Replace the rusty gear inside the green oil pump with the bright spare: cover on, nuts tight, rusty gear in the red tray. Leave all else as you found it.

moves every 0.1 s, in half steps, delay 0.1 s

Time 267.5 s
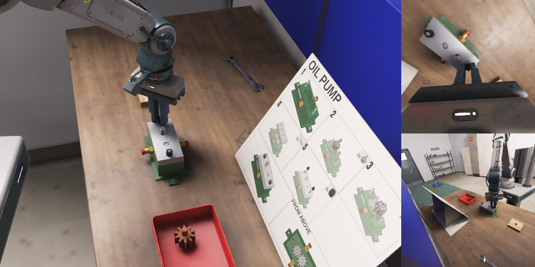C544 R478691460500600500422500563012e420580419

R502500499499624498500
R502500499499624498500
R500500497499624498500
R500500497499624498500
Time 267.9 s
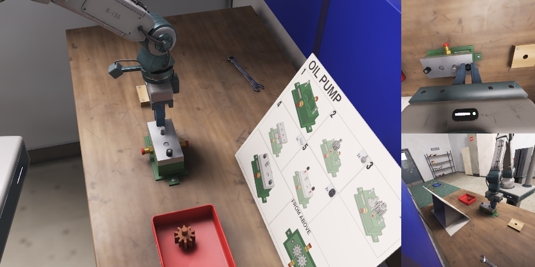C544 R478691460500600500499500600012e417579425

R500500497499624498500
R499500498498624497500
R499500498498624497500
R499500498499624498500
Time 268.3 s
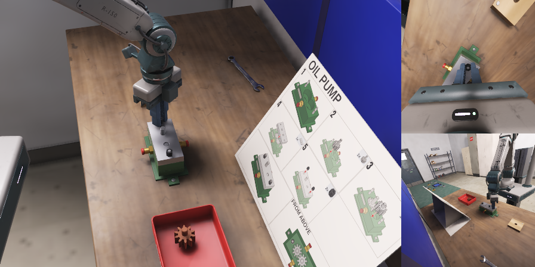C544 R478691460500600500576500565013e414580430

R499500498499624498500
R499500498499624498500
R499500498499624498500
R499500498499624498500
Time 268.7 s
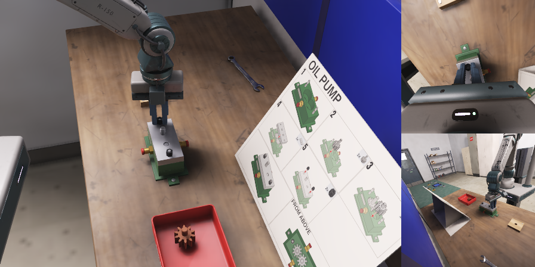C544 R478691460500600500598500483012e411580436

R499500498499624498500
R499500498499620498500
R499500498499598498500
R500500497499572498500e481514539
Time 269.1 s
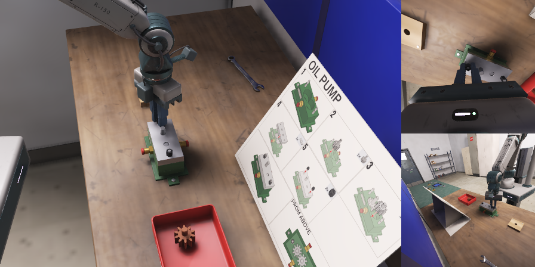C544 R477691460500600500552500414012e408582442

R500498497499540498500
hold
hold
hold
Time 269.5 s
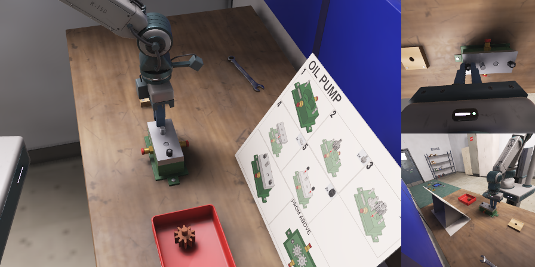C544 R477691460500600500529500404012e406583446

R499498498500500500510
hold
R500500500
hold
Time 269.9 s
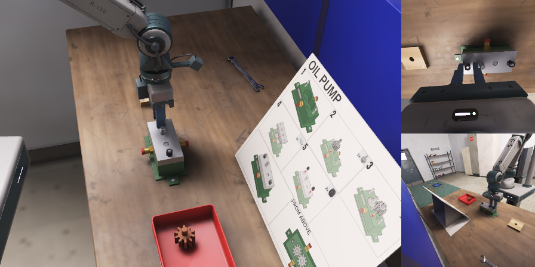C544 R477691460500600500529500404022e406583446

R500500500500474500500e497506510
R500500500501428502500
R500500500501392502500
R502500499500380500500
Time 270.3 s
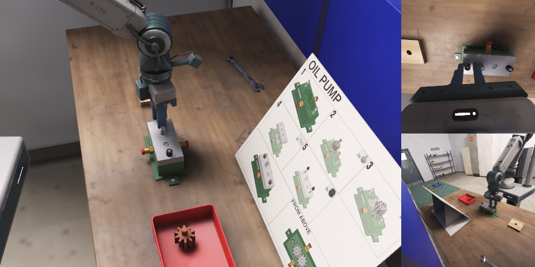C544 R477692460500600500558500418022e407583444

R499500498500378500500
R498500501501378502500
R502498499501378502500
R502500499501378502500
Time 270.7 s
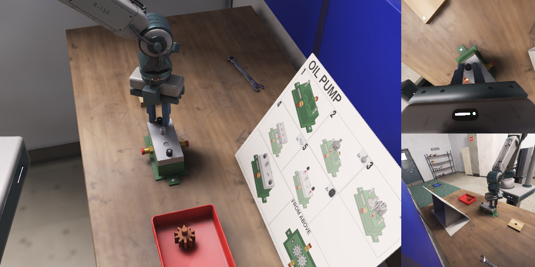C544 R477691460500600500600500491022e410581438

R498500501500378500500
R500500500500378500500
R500498500501378502500
R500500500501378502500
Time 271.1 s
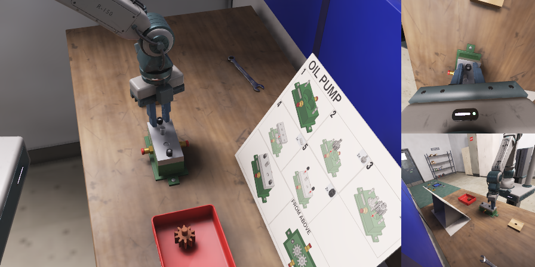C544 R477691460501600500572500570022e413580432

R500500500501376502500
R500500500501376502500
R500498500500378500500
R500500500500378500500
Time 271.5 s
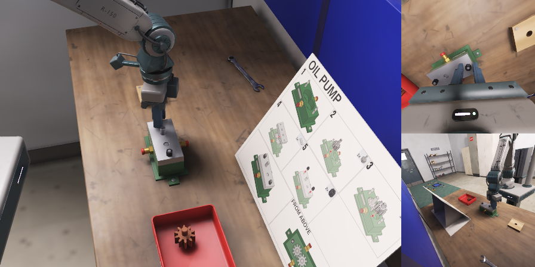C544 R478691460500600500493500600022e416579426

R500500500498378501500
R502500499500378503500e513502480
R500500500501378502500
R498500501501378502500
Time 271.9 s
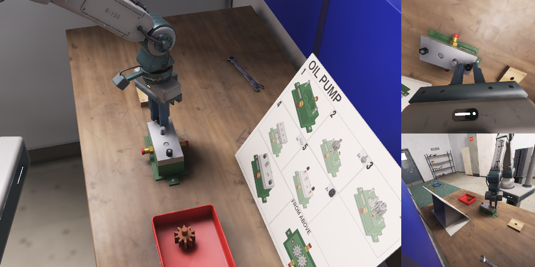C544 R478691460500600500419500559022e419580421

R499500498500378500500
R500500500500378500500
R500500500501378502500
R500500500500378503500
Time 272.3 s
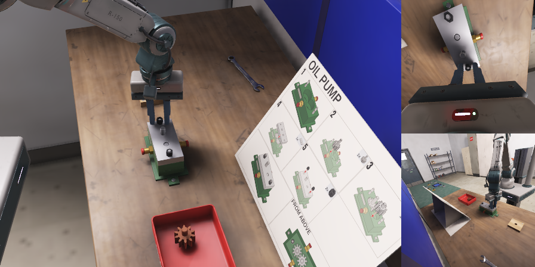C544 R477691460501600500403501477022e422581415

R502500499500378503500
R500500500500378500500
R500500500501378502500
R500500500501378502500
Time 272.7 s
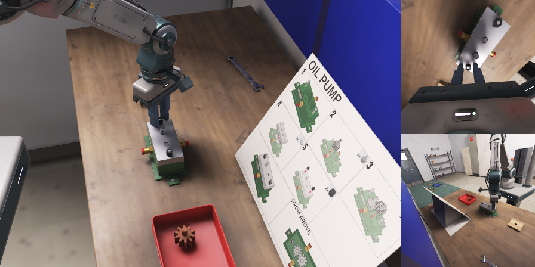C544 R478691460500600500454500411022e426582409

R500500500501390502500
R500500500501414502500e519512469
R500500500500444500478
R500500500500474500500
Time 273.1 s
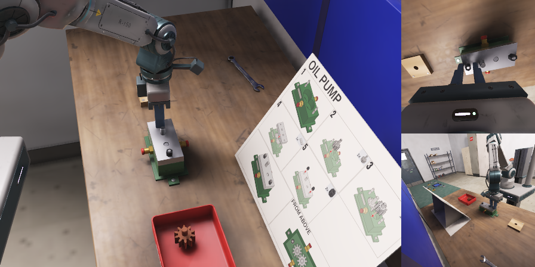C544 R478691460500600500523500403022e430585404

hold
hold
R499500498500526500500
R499500498500572500500
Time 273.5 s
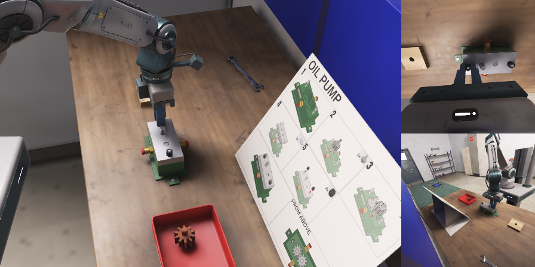C544 R478691460500600500528500404013e429585404

R499502498500608500500
R499502498499622498500
R497502500499624498500
R497502500499624498500
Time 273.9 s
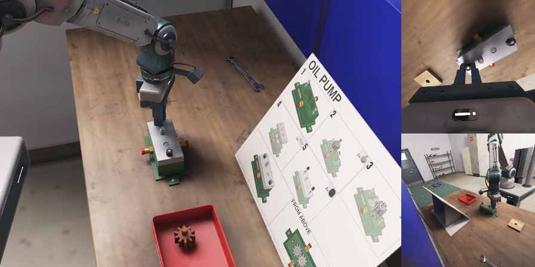C544 R478691460500600500456500410012e425582410

R498502501499622498500
R498502501499622498500
R500502500500622500500
R500502500500622500500
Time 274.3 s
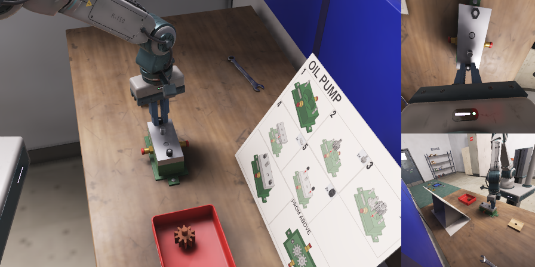C544 R478691460501600500403501476012e422580416

R500502500500622500500
R500502500499622498500
R500502500499622498500
R500502500499624498500
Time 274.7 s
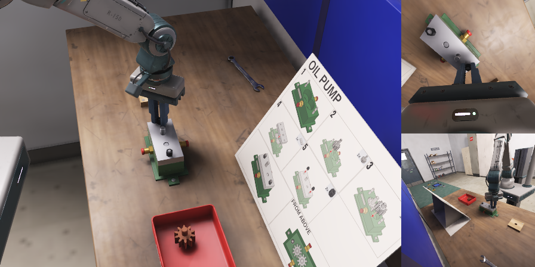C544 R477691460500600500418500558012e418580422

R500502500499624498500
R500502500499622498500
R500502500499622498500
R500502500499622498500
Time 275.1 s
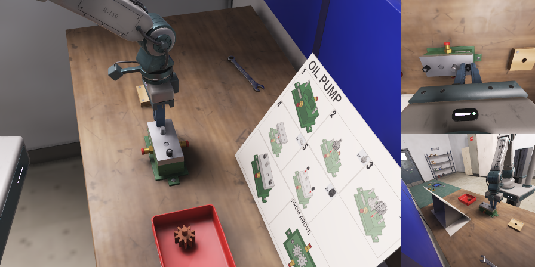C544 R477691460500600500492500600012e415580427

R500502500499622498500
R502502499499622498500
R502502499499622498500
R500502497499622498500
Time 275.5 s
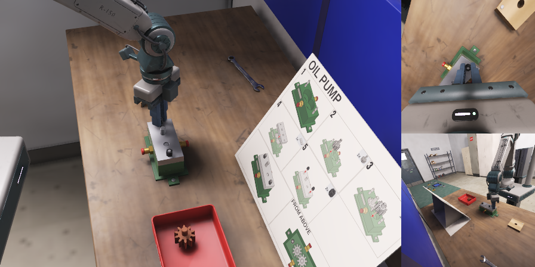C544 R477691460500600500571500571012e413580433

R500502497499622498500
R500502497499622498500
R499502498499622498500
R499502498499624498500
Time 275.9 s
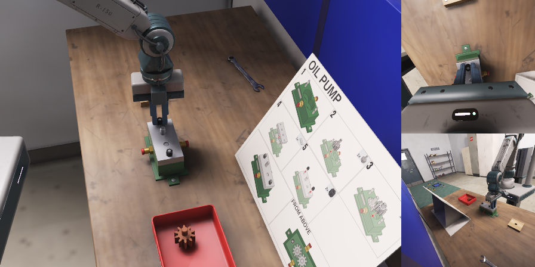C544 R478692460500600500600500492012e409581439

R499502498497624500500
R499502498498622501500
R499502498499608498500
R499502498499586498500e481516541
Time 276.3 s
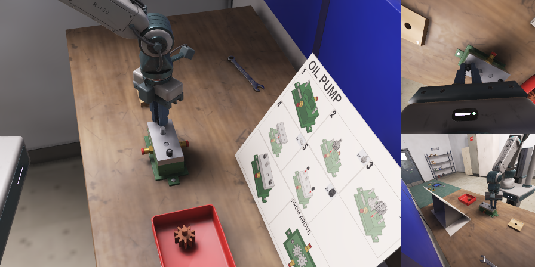C544 R478692460500600500559500419012e406583445

R499502498500556500500e483516540
R499500498498526501500
hold
hold
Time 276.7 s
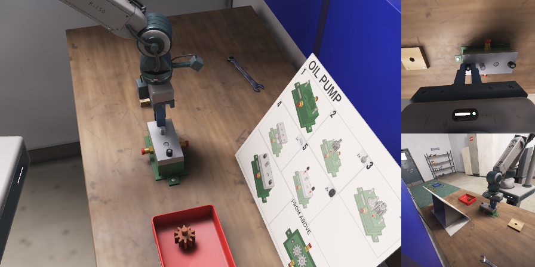C544 R478692460500600500528500404012e404585450

R499500498500498500510
hold
R500500500500500500500
hold
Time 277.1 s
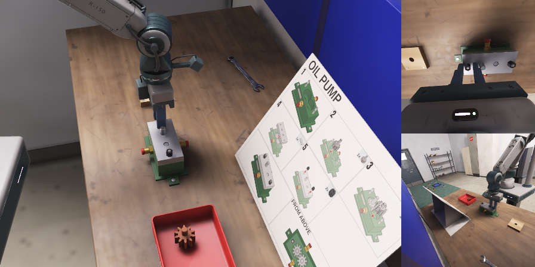C544 R478692460500600500529500404022e404585450

R500500500500492500500
R500500500500452500500
R499500498500408500500
R502500499501384502500
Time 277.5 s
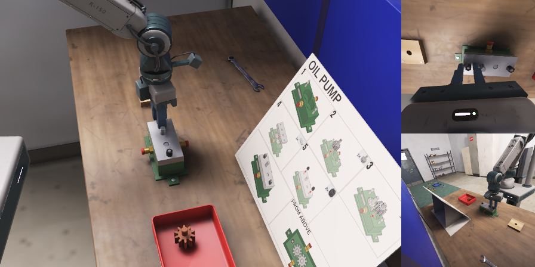C544 R478692460500600500557500418022e405584448

R500500500501378502500
R500500500501376502500
R499500498500376500500
R500498500500378500500
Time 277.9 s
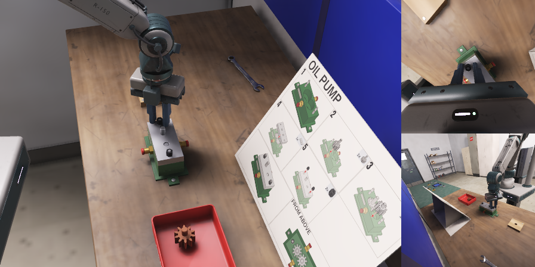C544 R478692460500600500600500491022e409582440

R500498500501378502500
R500500500501378502500
R502500499501378502500
R500500500501378502500
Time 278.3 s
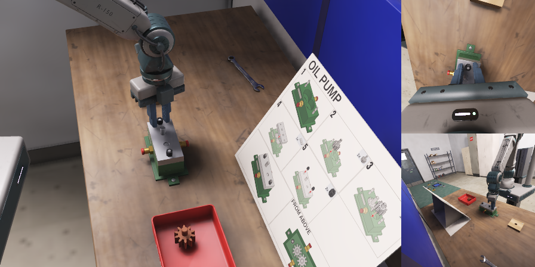C544 R478692460500600500571500570022e412580434

R500500500501378502500
R500500500500378500500
R499500498500378500500
R499500498501378502500
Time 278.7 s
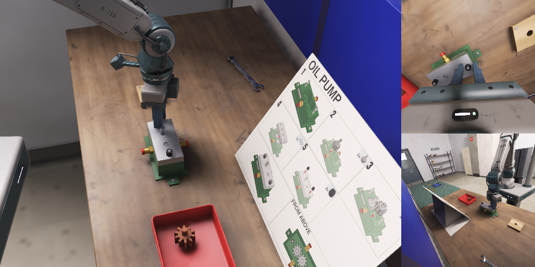C544 R478692460501600500493500600022e415580428

R500500500500378503500
R500500500500378500500
R500500500500378500500
R499498498501378502500
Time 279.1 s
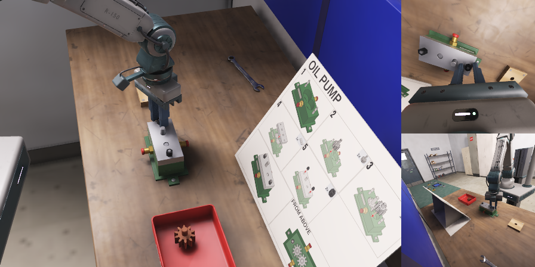C544 R477692460501600500420500559022e418580422

R500498500500378503500
R500500500501378502500
R500500500501378502500
R502500499500378500500
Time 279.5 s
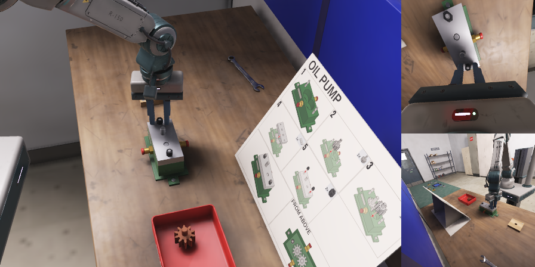C544 R477691460500600500403500477022e422580416

R500500500500376500500e513504478
R500500500501376502500
R500500500501378502500
R500500500501378502500
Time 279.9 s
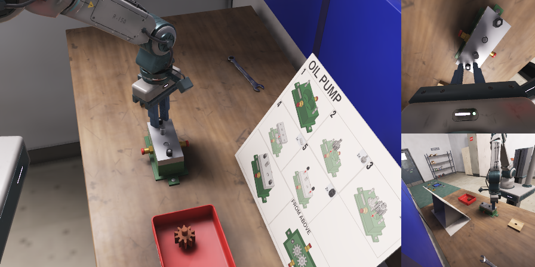C544 R478691460500600500455500411022e425582411

R498500501500382500500
R500500500500402500500
R500502500500428500478
R500500500501460502500
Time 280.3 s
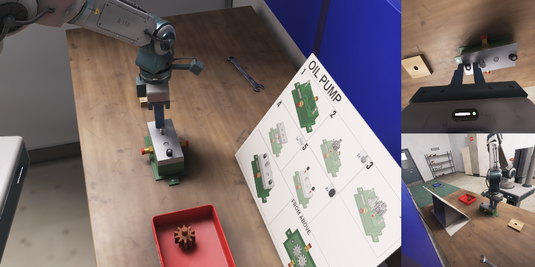C544 R478691460501600500523500403013e428584406

R500500500
hold
R500500500500510500500
R500500500499550498500
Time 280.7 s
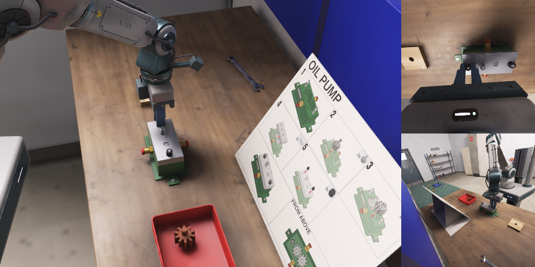C544 R478691460500600500527500404012e429584405

R500500500499592498500
R500500500499616498500
R500500500499622498500
R500500500499622498500
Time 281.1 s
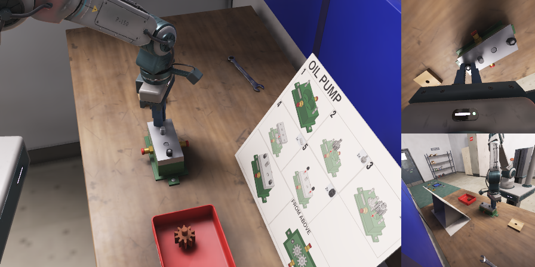C544 R478692460500600500456500410012e425582411

R500500500499622498500
R499500498499622498500
R499500498499622498500
R499500498499622498500
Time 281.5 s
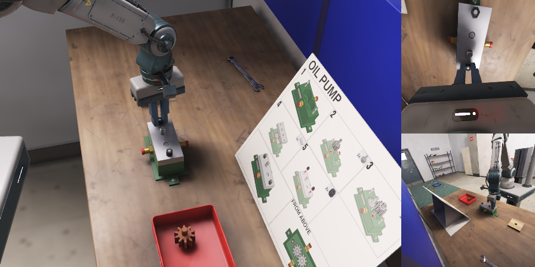C544 R478692460500600500403500475012e421580417

R499500498500622500500
R499500498500624500500
R499500498499624498500
R499500498499622498500
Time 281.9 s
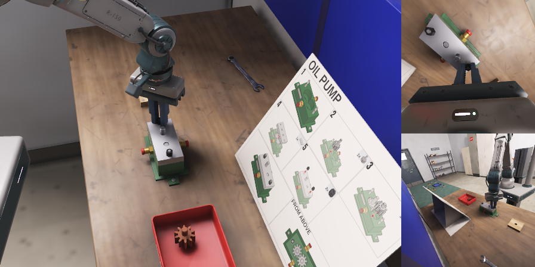C544 R478692460500600500419500558012e418580422

R499500498500622500500
R499500498500622500500
R499500498500622500500
R499500498499622498500
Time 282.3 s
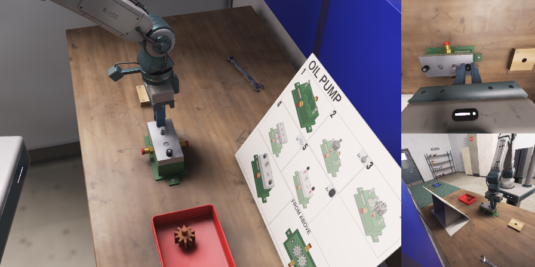C544 R478692460500600501492499600012e415580427

R499500498497622500500e482504536
R499500498498622501500
R499500498500622500500
R499500498499622498500
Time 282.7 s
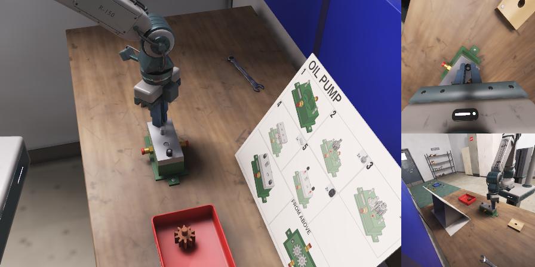C544 R478692460500600500570500571012e412580434

R500500500499622498500
R500500500497624500500
R500500500499624498500
R499500498499622498500
